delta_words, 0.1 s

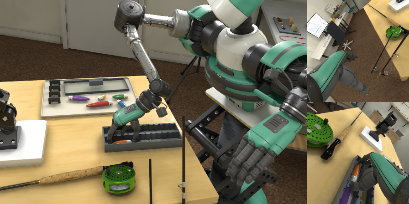R -46 665 837, -7 100 -3, -97 -7 -24, 44, tips 15 7 125, 15 88 125, 6 44 73, -10 41 63, -22 40 57. L 258 460 524, 1 100 -1, 88 0 48, 96, tips 15 12 123, 21 -106 124, 4 -106 125, -13 -107 122, -28 -104 102. Base. Camera 1428, 4 52 86, 100 -9 0

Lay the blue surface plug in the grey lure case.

R right 2 up 6 away 1 tipnear 1 tipleft 7 open 1t500500500i500501500m500500500r501500501l500500501 L right 0 B500500500
